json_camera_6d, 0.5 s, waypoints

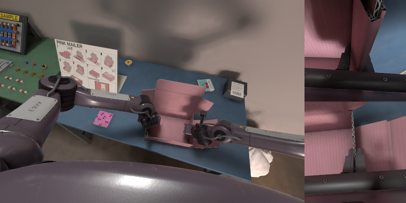R 218 147 752, 6 6 100, 98 17 -7, 2. L -18 105 787, -3 14 99, -98 -21 0, 18. Base. Head 7 57. Camera 1542, 0 -54 -84
{"right": {"position": [0.218, 0.147, 0.752], "rotation": [0.174, -0.984, 0.051, 0.983, 0.170, -0.067], "gripper": 0.002}, "left": {"position": [-0.018, 0.105, 0.787], "rotation": [-0.205, 0.969, -0.141, -0.979, -0.206, 0.004], "gripper": 0.018}, "base": [0.000, 0.000, 0.000], "head": [0.122, 1.000]}

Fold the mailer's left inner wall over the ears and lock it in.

{"right": {"position": [0.220, 0.151, 0.755], "rotation": [0.151, -0.986, 0.069, 0.985, 0.143, -0.101], "gripper": 0.000}, "left": {"position": [-0.019, 0.102, 0.787], "rotation": [-0.154, 0.980, -0.129, -0.985, -0.143, 0.093], "gripper": 0.000}, "base": [0.000, 0.000, 0.000], "head": [0.124, 1.000]}
